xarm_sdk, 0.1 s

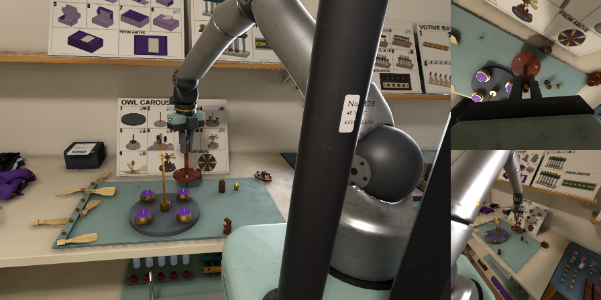R 574 263 953, 0 0 -100, 50 -86 0, 14. Camera -304 291 1295, 92 -17 -36, -16 -99 4
arm.set_servo_cartesian([573.6, 263.3, 953.4, -179.9, 0.1, 30.2])
arm.set_gripper_position(108)

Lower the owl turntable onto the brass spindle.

arm.set_servo_cartesian([570.9, 264.7, 985.3, -179.9, 0.0, 30.2])
arm.set_gripper_position(74)
